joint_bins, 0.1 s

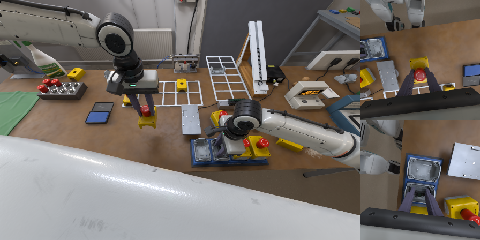R joints 61 35 -82 120 65 -94 -23, 346 -111 39, 1 0 -100, 97 24 1, 35. L joints 114 49 -114 122 101 -78 -97, 378 200 172, -1 0 -100, -25 97 0, 35. Torso joints 368. Base. Head 13 57. Camera 138 15 544, 53 12 -84, 22 -98 0

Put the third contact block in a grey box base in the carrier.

128 128 128 128 129 128 128 50 128 128 128 128 128 128 128 50 128 128 128 128 128 128
